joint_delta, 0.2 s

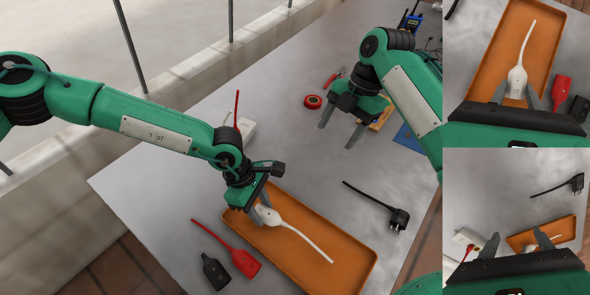R joints 78 54 -68 74 93 -106 -112, 636 -439 155, -18 19 -97, -74 -67 1, 74. L joints 95 -11 -113 80 -65 42 -33, 460 -280 42, -17 -43 -89, -93 37 -1, 41. Torso joints 635. Camera 162 -254 622, 64 14 -76, 16 -99 -4

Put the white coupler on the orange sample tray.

R500499500500500500501500 L482485494483493494491490
